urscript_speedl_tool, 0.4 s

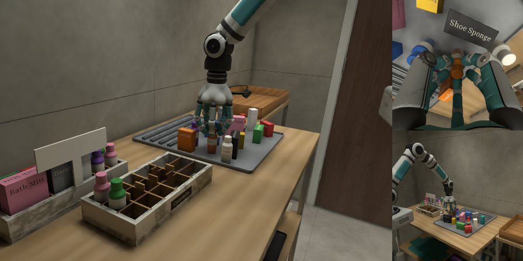R 66 272 811, 0 100 0, -72 0 -70, 32, tips 0 -24 146, 22 -7 147, 14 19 146, -14 19 147, -23 -7 147. Base. Camera 354, 1 32 95, 100 -5 0

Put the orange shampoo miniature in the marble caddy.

speedl(in_tool([0.000, 0.000, -0.003, 0.00, 0.00, 0.00]), a=5)
rq_move(212)
set_thumb([0.000, 0.008, 0.000])
set_index([-0.010, 0.003, 0.000])
set_middle([-0.005, -0.007, 0.000])
set_ring([0.008, -0.007, 0.000])
set_little([0.008, 0.003, 0.000])
set_base([0.000, 0.000, 0.000])
